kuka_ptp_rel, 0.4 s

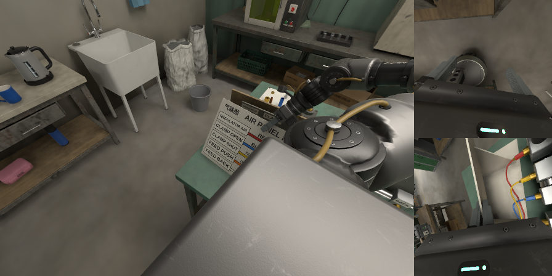R joints 73 118 -100 114 -39 27 97, 250 -559 240, 42 45 -79, 0 -87 -50, 3. L joints 49 102 -82 144 -66 -23 27, 183 501 186, 1 7 -100, 98 -19 0, 110. Torso joints 873. Base. Head -48 50. Camera 103 -57 745, 43 -48 -77, -74 -67 0

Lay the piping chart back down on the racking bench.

R: PTP_REL {A1 -1.80, A2 1.80, A3 -0.16, A4 0.26, A5 -0.58, A6 2.24, A7 -4.21}
R: GRIP(0.0)
L: PTP_REL {A1 -0.01, A2 -0.05, A3 0.14, A4 0.30, A5 -0.25, A6 -0.11, A7 0.40}
SET_base({forward 0.1, left 0.0, turn_left 0.05})
